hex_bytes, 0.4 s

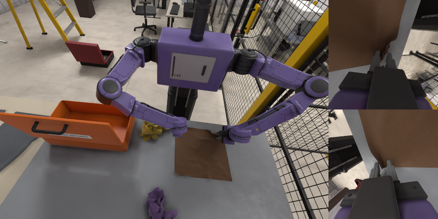R 120 778 462, 13 91 40, -13 42 -90, 23. L 362 777 430, -8 90 43, 13 -42 90, 21. Base. Camera 1657, 4 78 62, 100 -4 0

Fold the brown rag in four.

80686755F65A7AD7E0B0A80478C55099C77D819B7A800800800
